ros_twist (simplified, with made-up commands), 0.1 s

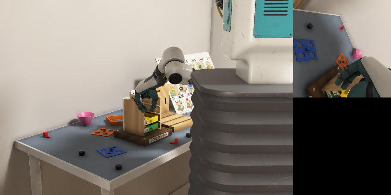R 268 -347 154, -9 -30 -95, 95 -31 0, 16, tips 14 31 125, 24 62 126, 6 62 126, -10 40 66, -22 39 60. Base. Camera 276 931 516, 0 -97 -24, -100 0 -1

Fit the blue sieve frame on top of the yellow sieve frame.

twist: {linear: {x: 0.205, y: -0.082, z: -0.026}, angular: {x: 0.17, y: 0.58, z: 0.25}}
gripper: {position: 0.016}
thumb: {thumb_x: 0.000, thumb_y: 0.000, thumb_z: 0.000}
index: {index_x: 0.000, index_y: 0.000, index_z: 0.000}
middle: {middle_x: 0.000, middle_y: 0.000, middle_z: 0.000}
ring: {ring_x: 0.000, ring_y: 0.000, ring_z: 0.000}
little: {little_x: 0.000, little_y: 0.000, little_z: 0.000}
cmd_vel: {linear: {x: 0.000, y: 0.000}, angular: {z: 0.00}}
